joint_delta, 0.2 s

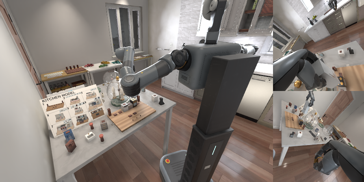R joints 29 84 -18 119 107 -66 -28, 512 -250 1205, 1 0 -100, 42 91 0, 1, tips 17 34 124, 25 59 124, 6 45 64, -14 43 56. L joints -31 67 45 130 97 -76 -21, 397 410 1207, 0 1 -100, -78 62 0, 44, tips 17 -13 123, 26 -73 125, 6 -73 124, -13 -42 57. Torso joints 828. Base. Camera -527 587 1524, 87 -20 -45, -25 -97 -5

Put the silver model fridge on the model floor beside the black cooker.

R499500500500501500499499t502508498i499493498m500500500r500500500 L536525443489531507435485t503468492i499518496m500516495r500501500 B500500500
